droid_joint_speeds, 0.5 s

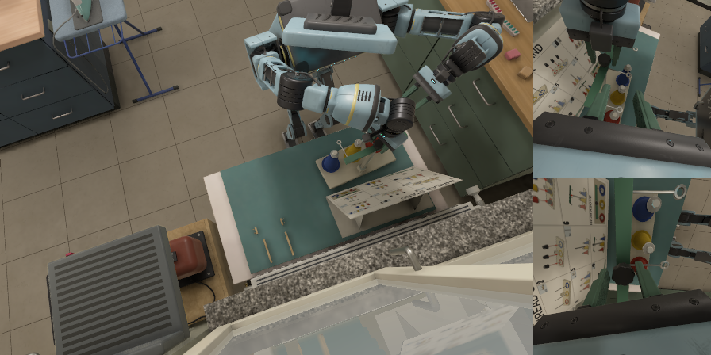R joints 158 3 -112 67 -50 90 129, 542 -1 1055, 0 -2 -100, -95 -30 1, 42. L joints 136 52 -71 110 -57 66 -16, 471 105 1129, 13 -75 -65, -99 -17 0, 38. Torso joints 332. Base. Camera 826 -434 2037, -30 3 -95, 33 94 -7

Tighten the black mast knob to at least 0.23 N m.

[-0.19, 0.05, 0.32, -0.01, -0.29, 0.18, -1.85, 0.62, 0.00, 0.00, 0.00, 0.00, 0.00, 0.00, 0.00, 0.65, 0.000, 0.000, 0.000, 0.000]
